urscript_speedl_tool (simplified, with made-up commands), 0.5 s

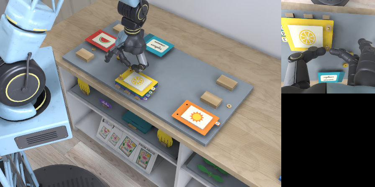R -45 914 1018, -6 100 2, -77 -6 64, 10, tips 0 -19 158, 30 100 174, 0 14 160, -30 100 174. Camera 973, 0 72 69, 100 0 0

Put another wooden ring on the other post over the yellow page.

speedl(in_tool([0.000, -0.001, 0.024, 0.00, 0.00, 0.00]), a=5)
rq_move(255)
set_thumb([0.000, 0.000, 0.000])
set_index([0.000, 0.000, 0.000])
set_middle([0.000, 0.000, 0.000])
set_ring([0.000, 0.000, 0.000])
